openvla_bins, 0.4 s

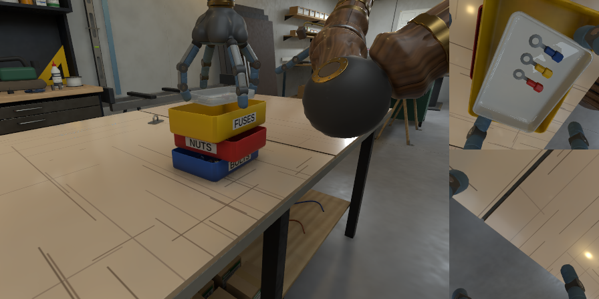R 274 -164 726, -14 81 58, 61 -39 69, 173, tips 0 -97 179, 144 0 160, 0 96 179, -144 0 160. L -11 -143 629, -2 91 41, 91 -16 39, 153, tips 0 89 179, 116 0 177, 0 -84 179, -115 0 177. Camera 280, -1 -94 -35

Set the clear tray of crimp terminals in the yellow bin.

128 128 128 128 128 128 227 128 128 128 128 128 128 128 128 128 128 128 128 127 159 141 129 133 131 181 128 128 128 128 128 128 128 128 128 128 128 128
